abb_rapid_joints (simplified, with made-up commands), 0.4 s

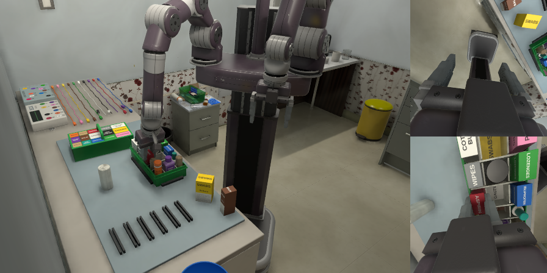R joints 14 39 55 76 -44 22 157, 350 -323 90, -17 -22 -96, -77 63 -1, 26. L joints -18 5 34 116 0 26 18, 336 100 299, 0 0 -100, 0 -100 0, 94. Torso joints 867. Base. Camera 1185 134 718, -83 -24 -50, -28 96 2
T_ROB_R: MoveAbsJ [14.4,39.5,54.8,75.9,-43.6,22.1,157.4], v10, fine, tool0;
T_ROB_R: g_MoveTo 26.3;
T_ROB_L: MoveAbsJ [-17.8,4.8,33.7,115.7,-0.1,25.9,17.9], v10, fine, tool0;
T_ROB_L: g_MoveTo 94.0;
Set_torso [866.9];
Set_base [0.0,0.0,0.0];

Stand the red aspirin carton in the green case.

T_ROB_R: MoveAbsJ [14.4,39.7,54.7,75.7,-43.5,22.1,157.3], v10, fine, tool0;
T_ROB_R: g_MoveTo 49.3;
Set_base [0.1,0.1,0.0];
